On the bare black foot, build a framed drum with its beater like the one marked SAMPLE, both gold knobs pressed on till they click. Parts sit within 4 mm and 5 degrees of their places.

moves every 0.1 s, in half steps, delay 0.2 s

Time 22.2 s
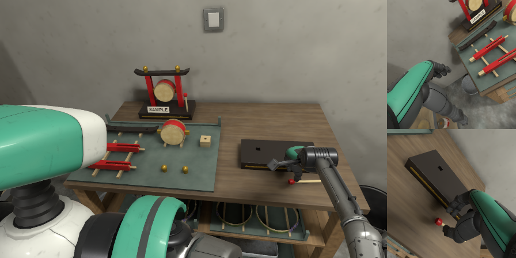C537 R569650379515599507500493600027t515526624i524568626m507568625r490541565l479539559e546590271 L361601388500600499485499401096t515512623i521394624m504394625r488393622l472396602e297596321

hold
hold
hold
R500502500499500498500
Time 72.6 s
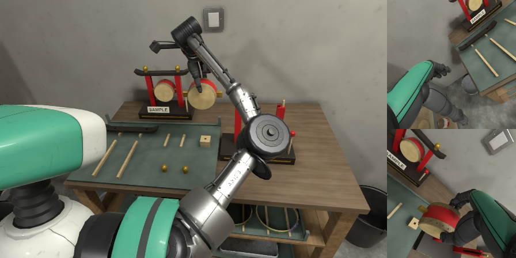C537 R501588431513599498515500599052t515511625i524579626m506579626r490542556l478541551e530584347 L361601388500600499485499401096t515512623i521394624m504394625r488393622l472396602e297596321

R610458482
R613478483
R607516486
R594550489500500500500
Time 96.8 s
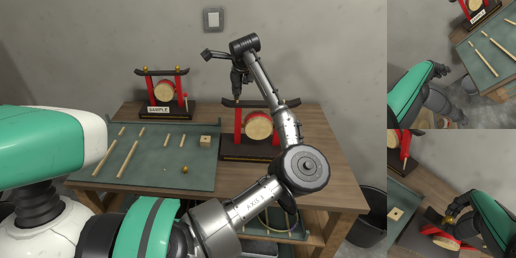C537 R529600427500600502517498599014t515531624i524560625m506561625r490543556l478542551e544593331 L361601388500600499485499401096t515512623i521394624m504394625r488393622l472396602e297597321

R500508500
hold
hold
Rt503512497
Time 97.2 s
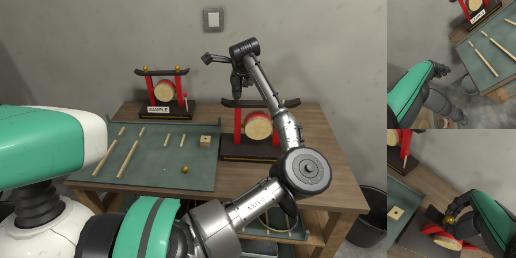C537 R529602427500600502517498599014t515531624i524560625m506561625r490543556l478542551e545594330 L361601388500600499485499401096t515512623i521394624m504394625r488393622l472396602e297597321

R500498500t501506499i499496499m500498500
R500496500t500499500i500501500m500501500
hold
Rt500499500i500502500m500502500
R499496498t500498500i500502500m500502500
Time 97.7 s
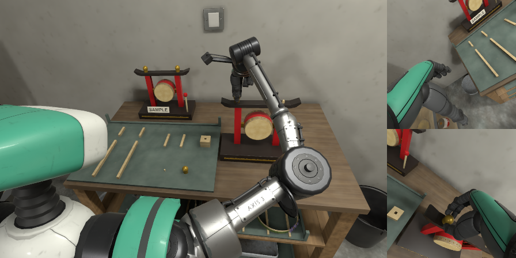C537 R529602427500600502517498599017t515530625i524562626m506562625r490543556l478542551e544594330 L361601388500600499485499401096t515512623i521394624m504394625r488393622l472396602e297597321

R499492498t500497500i500503500m500504500
R500482500t500495500i500506500m500506500r500499502l500499501
R500472500r500498506l501498505
R500472500497498499500r500498504l500499504
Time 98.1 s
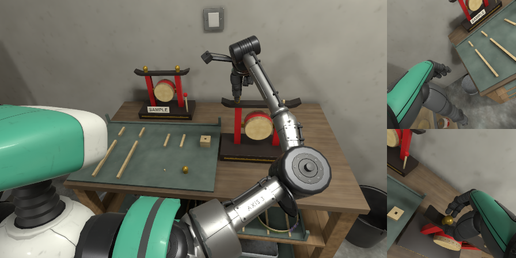C537 R529601427500600502517498599023t515527625i524564626m506565625r490543556l478542551e544593330 L361601388500600499485499401096t515512623i521394624m504394625r488393622l472396602e297597321

R502480499r500497504l501498504
R500490500497498499500r500499505l501498503
Rl501499503
Rr500501503
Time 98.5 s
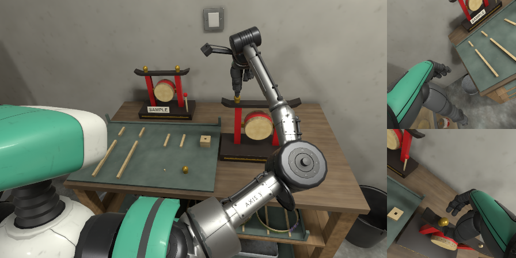C537 R529596427500600501516499599030t515524625i524569626m506569625r490540561l479539556e543591332 L361601388500600499485499401096t515512623i521394624m504394625r488393622l472396602e297597321

Rr500500502l500500501
Rt500504500i499496500m500497500l500500502
R503500501502500499500t500506500i499494500m500495500
R504502500t500506500i500494500m500495500
R504502500502500499500t500505500i500494500m500495500
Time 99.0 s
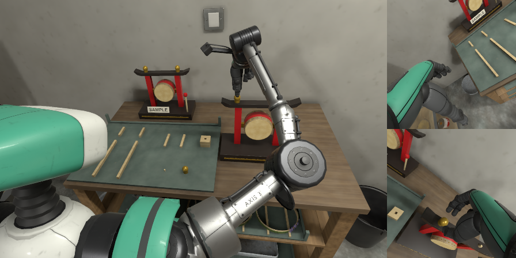C537 R529596427500600500515500599029t515525625i524568626m506568625r491540566l479538559e543591333 L361601388500600499485499401096t515512623i521394624m504394625r488393622l472396602e297597321

R502502499t500505500i500494500m500495500
Rt500505500i500494500m500495500
Rt500505500i500494500m500495500
R500500500t500505500i500494500m500495500
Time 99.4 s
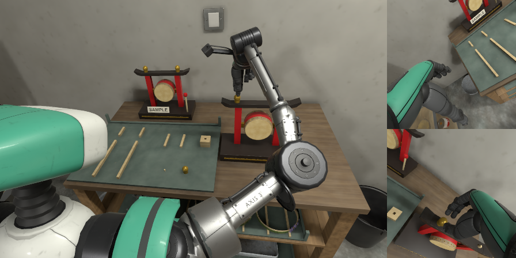C537 R530597427501600501515499599014t515532625i524560626m506562625r491540566l479539560e543591332 L361601388500600499485499401096t515512623i521394624m504394625r488393622l472396602e297597321

R500502500t500505500i500494500m500495500
Rt500505500m500495500
R500502500i500497499m500499500
R500502500t501507498i499496498m500496498r500500499l500501499
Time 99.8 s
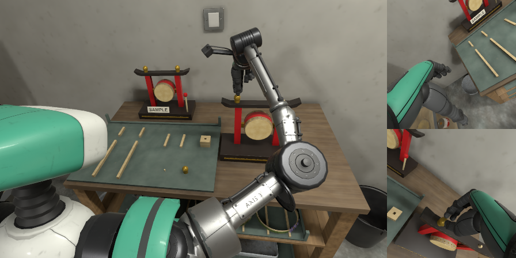C537 R530597427501600501515499599001t515538625i524553626m506555626r491540566l479539560e543592332 L361601388500600499485499401096t515512623i521394624m504394625r488393622l472396602e297597321

R502504499t501512495i498494497m499494497r500500497l500500498
R502508499t502517493i497492497m499492496l501500497
R502514499t501508497i499496498m500496498r500500497l501501497
R502518499t502512496i499494498m500495498r500500497l501501497
